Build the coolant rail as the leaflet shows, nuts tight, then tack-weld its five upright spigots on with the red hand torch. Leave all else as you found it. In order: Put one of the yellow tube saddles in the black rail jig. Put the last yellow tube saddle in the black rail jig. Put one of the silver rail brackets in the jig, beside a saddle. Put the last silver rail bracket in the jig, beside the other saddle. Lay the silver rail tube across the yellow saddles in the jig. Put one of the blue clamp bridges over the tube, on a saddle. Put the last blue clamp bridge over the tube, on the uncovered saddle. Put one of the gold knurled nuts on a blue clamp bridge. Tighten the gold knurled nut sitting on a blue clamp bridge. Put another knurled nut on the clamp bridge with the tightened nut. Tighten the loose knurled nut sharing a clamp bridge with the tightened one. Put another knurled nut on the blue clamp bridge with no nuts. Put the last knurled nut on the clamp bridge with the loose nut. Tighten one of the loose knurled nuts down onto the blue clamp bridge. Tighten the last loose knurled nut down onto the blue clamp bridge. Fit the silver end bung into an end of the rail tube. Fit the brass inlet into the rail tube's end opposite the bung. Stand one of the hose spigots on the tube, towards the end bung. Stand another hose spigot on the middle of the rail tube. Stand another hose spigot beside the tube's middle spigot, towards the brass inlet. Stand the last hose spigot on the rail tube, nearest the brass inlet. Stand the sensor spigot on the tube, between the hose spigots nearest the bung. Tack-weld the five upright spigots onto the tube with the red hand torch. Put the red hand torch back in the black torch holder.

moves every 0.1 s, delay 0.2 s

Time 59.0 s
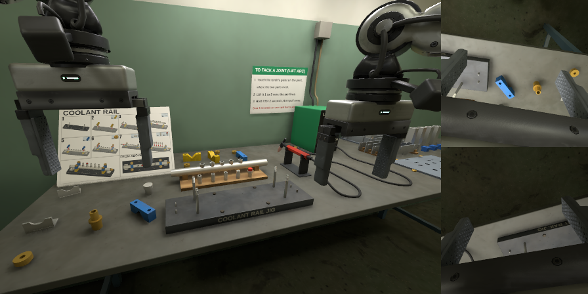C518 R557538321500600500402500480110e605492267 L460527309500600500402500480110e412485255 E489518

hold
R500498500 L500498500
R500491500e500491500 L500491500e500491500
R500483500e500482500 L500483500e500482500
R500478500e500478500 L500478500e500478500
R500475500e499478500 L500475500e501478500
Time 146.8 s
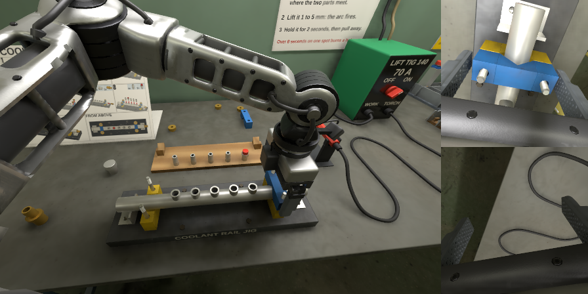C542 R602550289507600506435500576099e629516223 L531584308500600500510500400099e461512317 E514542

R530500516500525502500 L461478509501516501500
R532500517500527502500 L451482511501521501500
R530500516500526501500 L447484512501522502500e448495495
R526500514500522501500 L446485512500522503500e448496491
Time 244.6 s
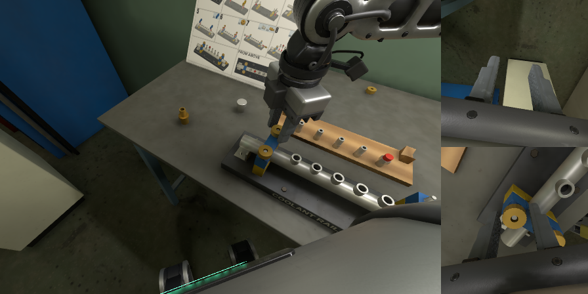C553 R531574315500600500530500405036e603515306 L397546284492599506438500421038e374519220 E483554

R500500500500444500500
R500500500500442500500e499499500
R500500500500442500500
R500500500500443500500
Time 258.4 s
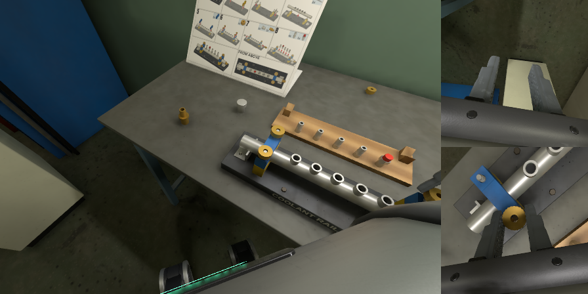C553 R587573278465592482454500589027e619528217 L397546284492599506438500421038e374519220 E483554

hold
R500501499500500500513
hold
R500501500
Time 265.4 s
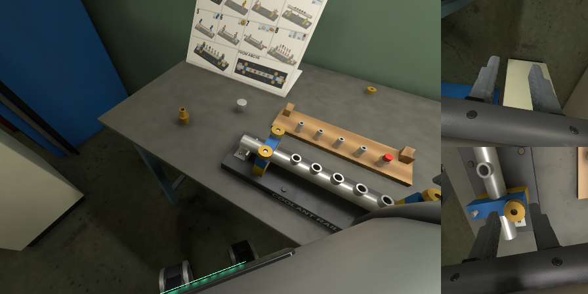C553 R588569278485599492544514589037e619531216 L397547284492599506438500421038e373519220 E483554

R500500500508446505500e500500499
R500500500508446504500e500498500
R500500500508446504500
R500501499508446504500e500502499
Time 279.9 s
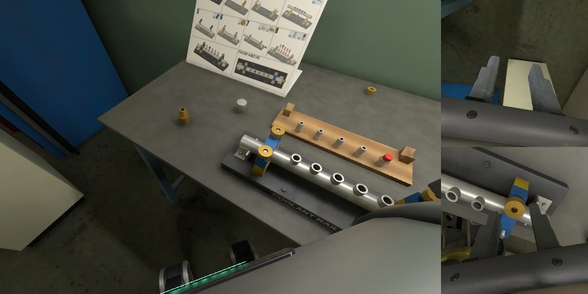C553 R589567279487599493598514512036e619530217 L397547284492599506438500421038e373519220 E483554

R500500500508444504500e500500498
R500500500508445504500
R500500500507445504500e500497501
R500500500507444504500
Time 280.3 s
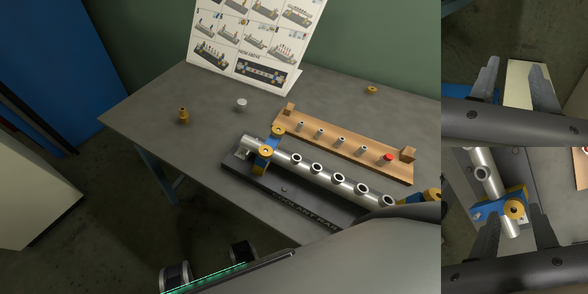C553 R589566279487599493554513583036e619529217 L397546284492599506438500421038e373519220 E483554

R500500500507445504500e501499499
R500500500508445504500e500502499
R500500500508444504500e499498500
R500500500507444504500
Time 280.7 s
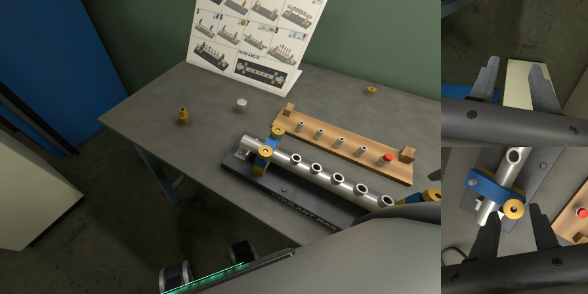C553 R589567279487599493482505598036e619530217 L397547284492599506438500421038e373519220 E483553

R500500500507445504500e501498499
R500500500508445504500
R500500500507448503500
R500500500504468502500
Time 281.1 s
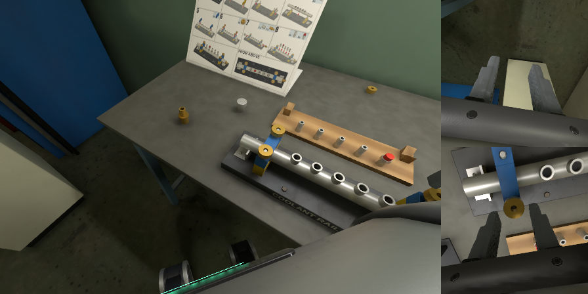C553 R589566279487599493410491542036e619529217 L397546284492599506438500421038e373518220 E483554

R500500500501489501464
hold
hold
hold
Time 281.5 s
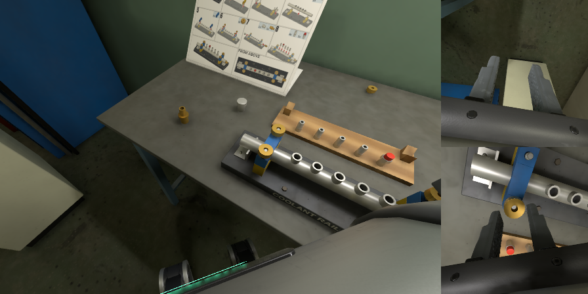C553 R589566279487599493401487503015e620532218 L397545284492599506438500421038e374519220 E483554

R500500500500505499500
R500500500497524498500
R500500500494544497500
R500500500493554496500e498485494
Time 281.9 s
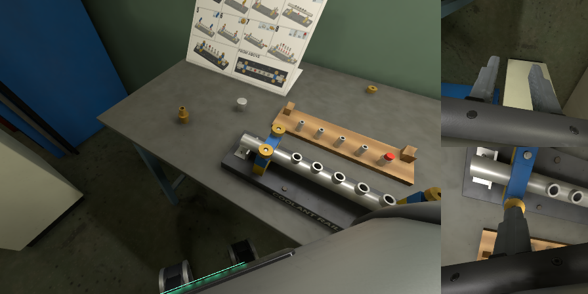C553 R589566279487599493401487506000e620532218 L397545284492599506438500421038e374519220 E483554

R500500500493556496500
R500501500493555497500
R500500500493555496500
R500500500493555496500
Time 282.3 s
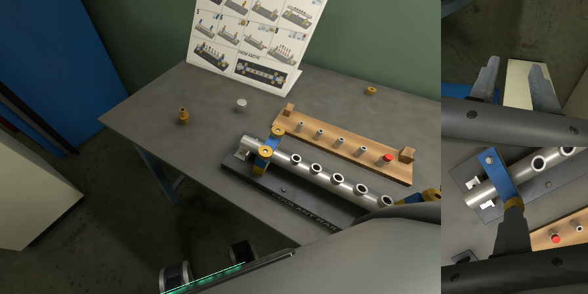C553 R589567279487599493440498580000e619526216 L397546284492599506438500421038e373519220 E483554

R500500500493555496500e495481496
R500500500493556496500e495484498
R500500500492556496500e499494499
R500500500493555497500e500502499
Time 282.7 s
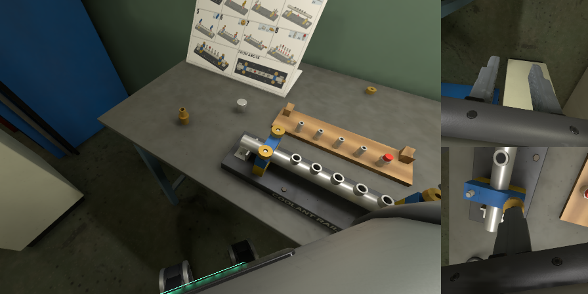C553 R589567279487599493521509597000e616516214 L397546284492599506438500421038e373519220 E483554

R500500500493555496500e500500499
R500500500492555496500e501500500
R500500500492555496500e500498500
R500500500493556496500e500503499
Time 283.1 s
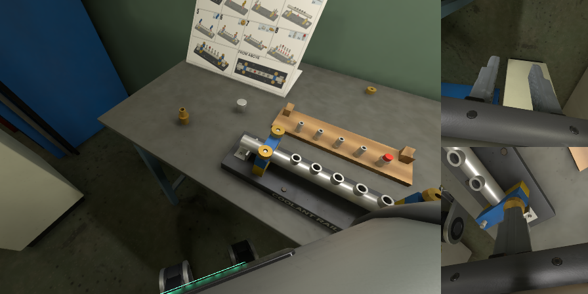C553 R589567279487599493587515547000e616514213 L397546284492599506438500421038e373519220 E483554

R500500500493556496500e499500499
R500500500493555496500e500501500
R500500500492555496500e501502501
R500501500492555496500e501500501
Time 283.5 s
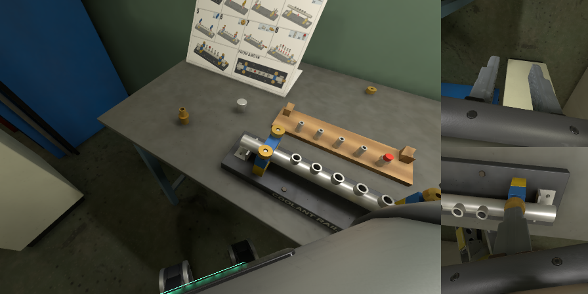C553 R589567279487599493593510463000e616514213 L397546284492599506438500421038e373519220 E483554

R500500500492555496500e501501500
R500500500493555496500e498495499
R500500500493556496500e499499499
R500500500492556496500e500498500
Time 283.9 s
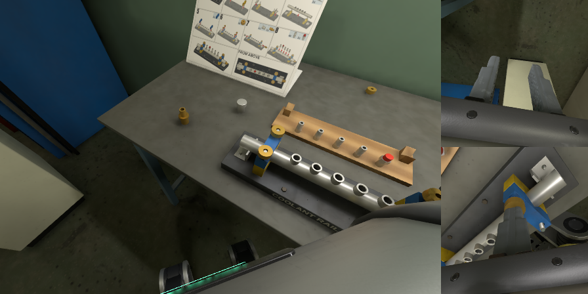C553 R589567279487599493534498406000e616515214 L397546284492599506438500421038e373519220 E483554

R500500500492555496500e501500501
R500500500492555496500e499495500
R500500500493551496500
R500500500496532498500
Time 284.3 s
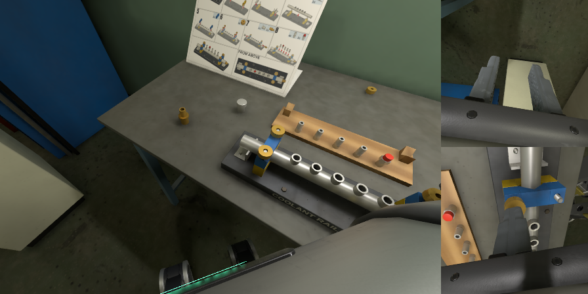C553 R589567279487599493451487414000e616514213 L397546284492599506438500421038e373519220 E483554

R500500500499511499500
hold
hold
hold
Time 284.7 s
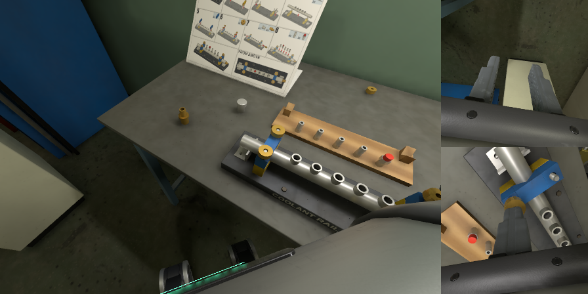C553 R589567279487599493421485440000e614509213 L397546284492599506438500421038e373519220 E483554

hold
R500500500500500500536
hold
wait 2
R500500500502487501500e502508501
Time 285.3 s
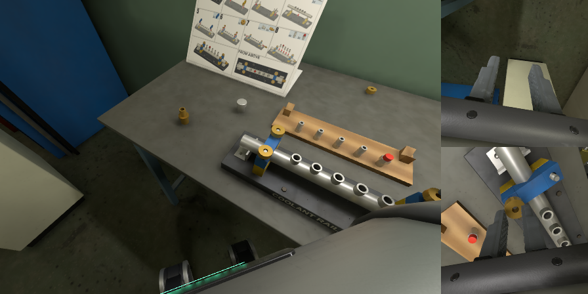C553 R589567279487599493422486440034e614509213 L397546284492599506438500421038e374519220 E483554

R500500500505465503500
R500501500506450504500e507521503
R500501500507445504500
R500501500508444504500e505522503
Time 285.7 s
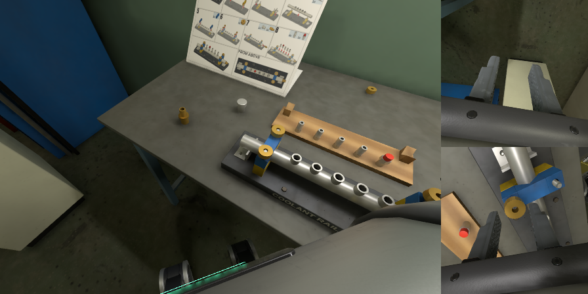C553 R589567279487599493432486428036e615512213 L397546284492599506438500421038e374519220 E483554

R500500500508445504500
R500500500507445504500e505520507
R500500500507444503500
R500500500508444504500e502519506
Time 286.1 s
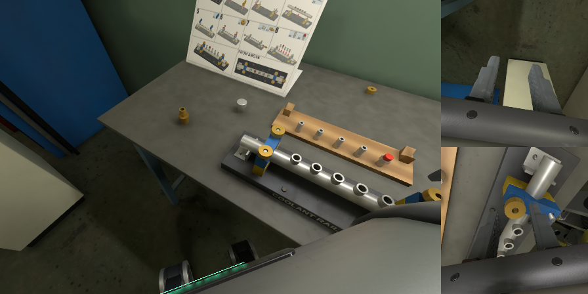C553 R589567279486599493509494401036e618522214 L397546284492599506438500421038e373519220 E483554

R500500500507445504500
R500500500507445504500e501503502
R500500500508445504500e499498498
R500500500508445504500e499498499
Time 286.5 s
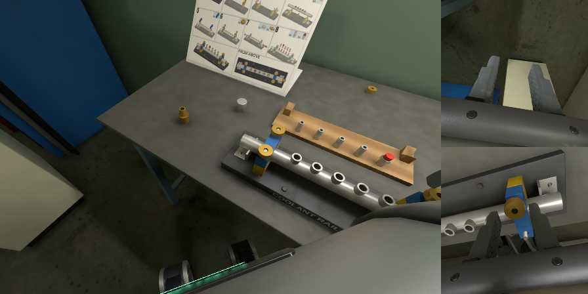C553 R589567279487599493587508451036e619530217 L397546284492599506438500421038e374519220 E483554

R500500500508445504500
R500500500507444504500e501500499
R500500500507444504500e501499500
R500500500507445504500e500498499
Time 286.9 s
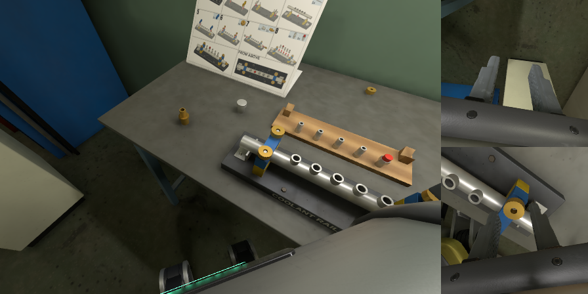C553 R589568279487599493593515534036e619531217 L397547284492599506438500421038e373519220 E483554

R500500500508445504500e499500499
R500500500508445504500e499499500
R500500500507445504500e501502500
R500500500507444504500e500499501
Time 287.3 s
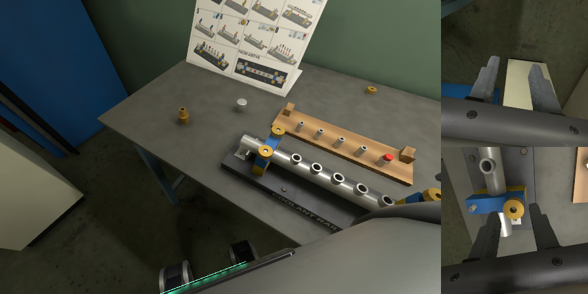C553 R589567279487599493534511593036e619530217 L397546284492599506438500421038e373519220 E483554

R500500500507444504500e501501500
R500500500508445504500e499499498
R500500500507445504500e500499500
R500500500507445504500e500498501
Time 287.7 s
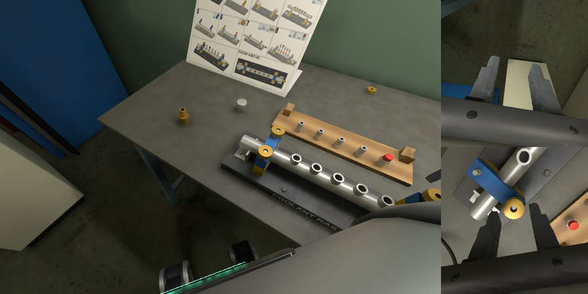C553 R589567279487599493451500587036e619530217 L397546284492599506438500421038e373519220 E483553

R500500500507444504500
R500500500506457503500
R500500500503480502500
R500500500500495501464
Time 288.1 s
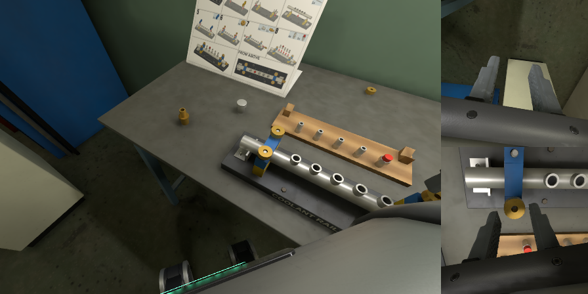C553 R589568279487599493403489521036e619531217 L397547284492599506438500421038e373519220 E483554

R500500500500500500500
hold
hold
R500500500498513499500
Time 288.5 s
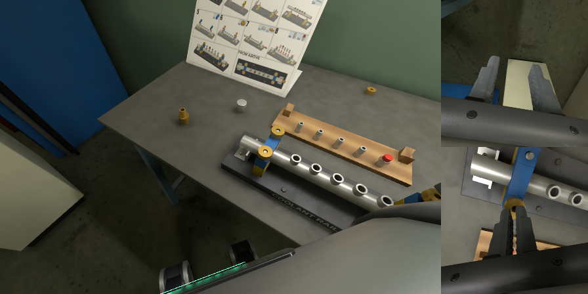C553 R589568279487599493401487503000e619533217 L397547284492599506438500421038e373519220 E483554

R500500500495535497500
R500500500493550496500e499486496
R500500500493555496500
R500500500493556496500
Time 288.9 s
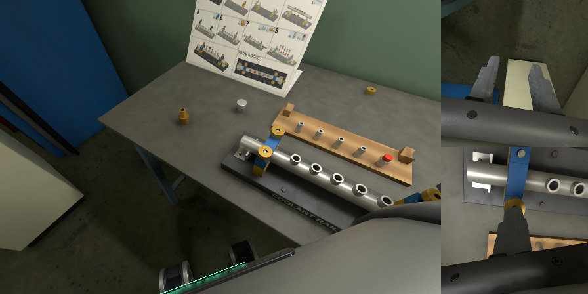C553 R589568279487599493405489528000e619530217 L397547284492599506438500421038e373519220 E483554

R500500500493555496500
R500500500493555496500
R500500500493556497500e494481496
R500500500492556497500
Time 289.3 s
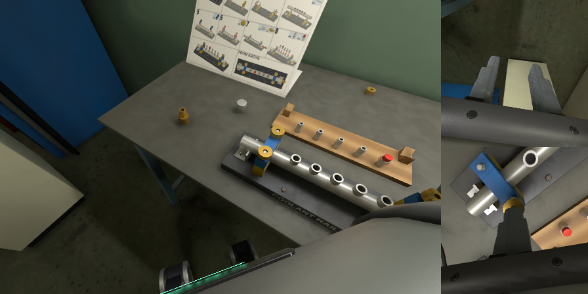C553 R589568279487599493458501591000e618522215 L397547284492599506438500421038e373519220 E483554

R501500500492555496500e499495499
R500500500493555496500e499500499
R500501500493555496500e500502499
R500500499492555496500e499498500
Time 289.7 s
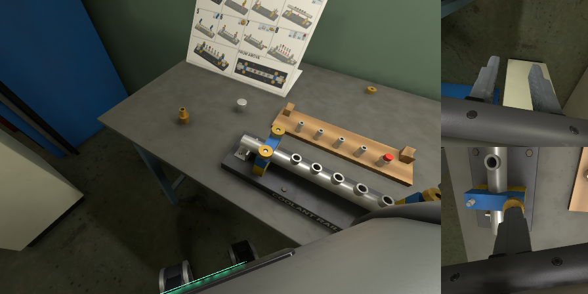C553 R589567279487599492541512590000e616514214 L397546284492599506438500421038e374519220 E483554

R500500500492555496500e500499500
R500500500493556496500e500503500
R500500500493556496500e499499500
R500500500492555496500e501501501
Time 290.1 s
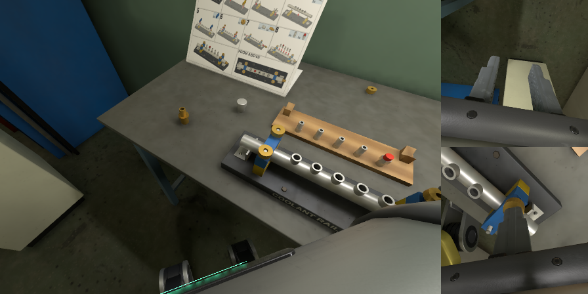C553 R589567279487599492595515527000e616514213 L397546284492599506438500421038e374519220 E483554

R500500500492555496500e500499501
R500500500492555496500e501502500
R500500500492555496500e500498500
R500500500493555496500e499500500
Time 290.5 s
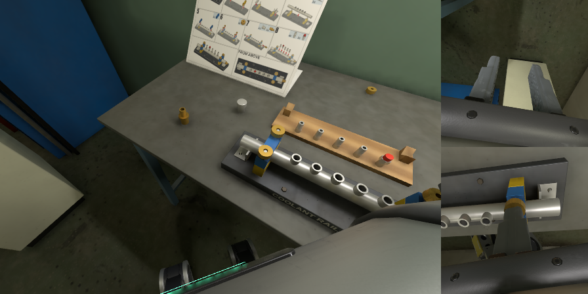C553 R589567279486599493583507445000e616514213 L397546284492599506438500421038e373519220 E483554

R500500500492556495500e501501500
R500500500492556496500e500499501
R500500500492555496500e501502500
R500500500493555496500e499499500
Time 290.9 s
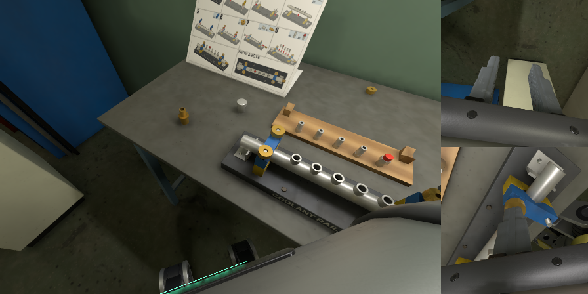C553 R589567279487599493513495401000e616515213 L397546284492599506438500421038e374519220 E483554

R500501500493555496500
R500500500494543497500e495483499
R500500500497520499500
hold
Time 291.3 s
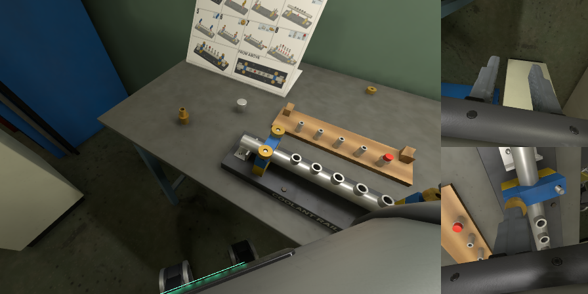C553 R589567279487599493443487419000e615512213 L397546284492599506438500421038e373519220 E483554

R500500500500500500500
hold
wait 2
R500500500500500500538
hold
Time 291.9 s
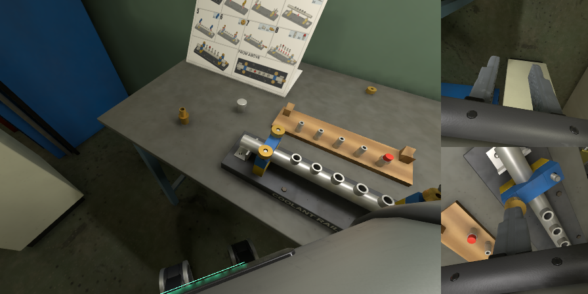C553 R589567279487599493422485439000e615510213 L397546284492599506438500421038e374519220 E483554

hold
hold
hold
hold
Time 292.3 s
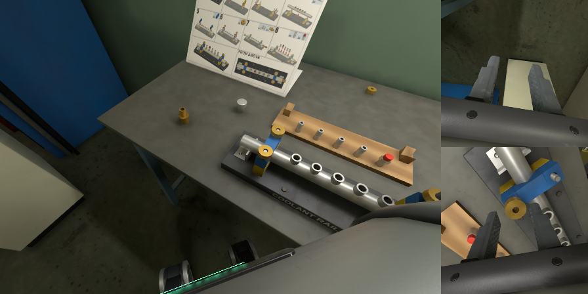C553 R589567279487599493422485439038e615510213 L397546284492599506438500421038e374519220 E483554

hold
R499494499
R499489499500500499500
R499492499
R500498500
hold
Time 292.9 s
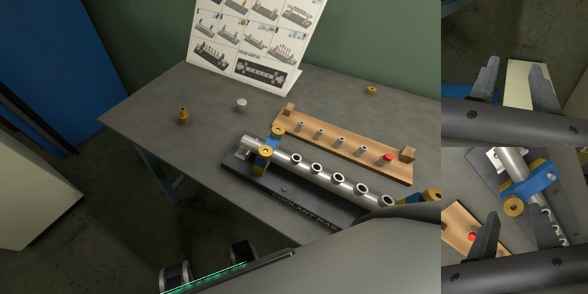C553 R588564279488599493422486439038e614509213 L397546284492599506438500421038e374519220 E483554

hold
hold
hold
R500501501
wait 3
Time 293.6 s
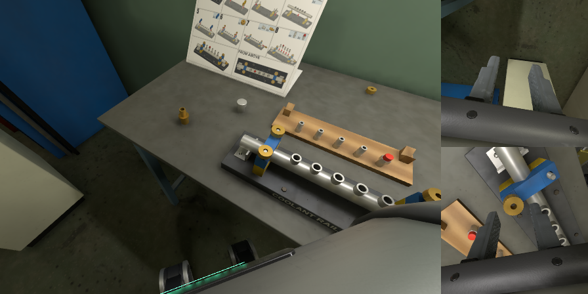C553 R588565279487599493422486439038e614509213 L397546284492599506438500421038e374519220 E483554

R500500500501500500497
R500500500501500500497
R500500500502487500500e503508501
R500501500504464502500
R501501500506449503500e507522504
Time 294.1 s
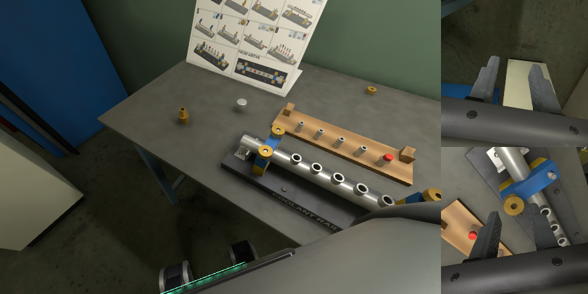C553 R589565279487599494422486439035e614509213 L397546284492599506438500421038e374519220 E483554

R501500500507444504500
R500500500507443504500e507525504
R500500500507443503500
R500500500507444503500e505520507
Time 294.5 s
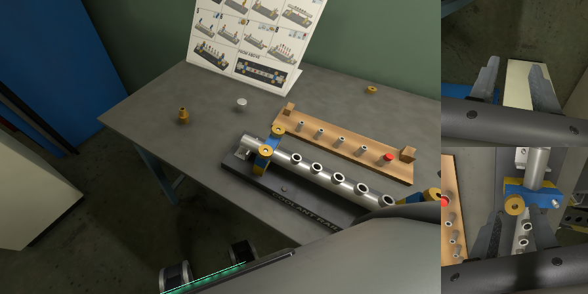C553 R589565279487599493490492401035e617518214 L397546284492599506438500421038e374519220 E483554

R500500499507444504500
R500500500507443504500
R500500500507443503500e502508503
R500500500507444503500e500499502
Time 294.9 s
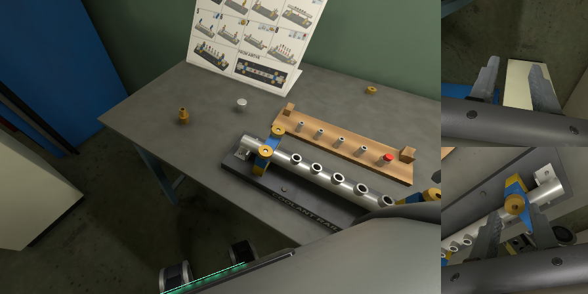C553 R589565279487599494570504428035e619527216 L397546284492599506438500421038e373519220 E483554

R500500500507444504500e500500500
R500500500507443504500e500497499
R500500500507443504500
R500500500507444504500e500500500
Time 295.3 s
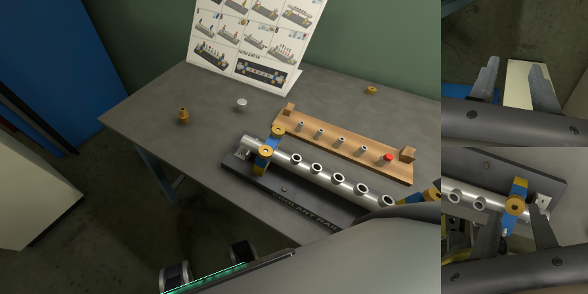C553 R589565279488599493599513508035e619529217 L397546284492599506438500421038e374519220 E483554

R500501500507444504500
R500500500505457503500e501501500
R500500500503479501500
R500500500501495500465
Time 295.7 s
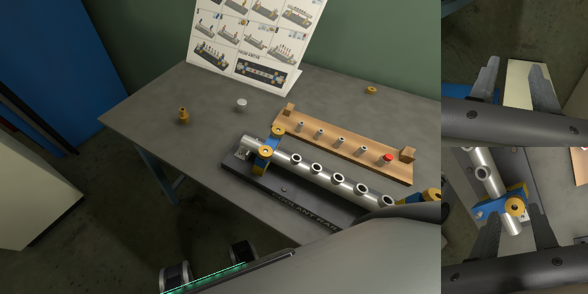C553 R589565279488599493559513580035e620530217 L397546284492599506438500421038e374519220 E483554

hold
hold
hold
R500500500498513499500
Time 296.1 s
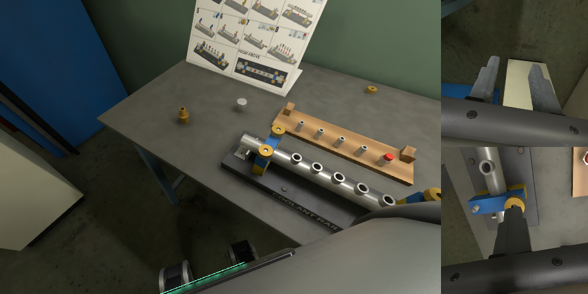C553 R589565279488599494551512585000e619529217 L397546284492599506438500421038e374519220 E483554

R500500500495536498500
R500500500494551497500
R500500500493556496500e496481494
R500500500493556496500
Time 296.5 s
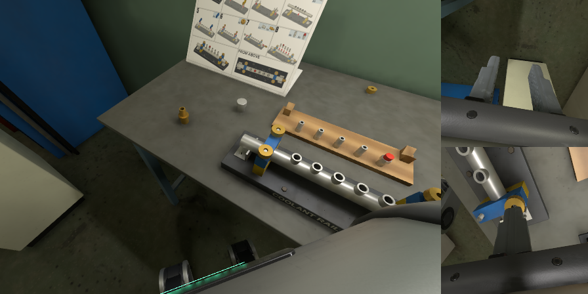C553 R589565279488599493578514561000e619526216 L397546284492599506438500421038e374519220 E483554

R500500500493556496500
R500499499493557496500e494481495
R500500500493557496500e498493498
R500500500493556496500e500500499
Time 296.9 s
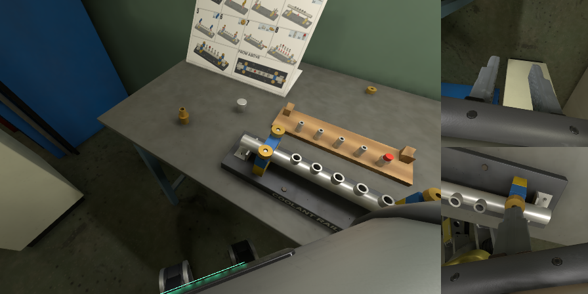C553 R589565279488599493599511490000e617516214 L397546284492599506438500421038e373519220 E483554

R500500500493556496500e500500499
R500500500493556496500e501503500
R500500500493556496500e501502500
R500500500493557496500e500500500
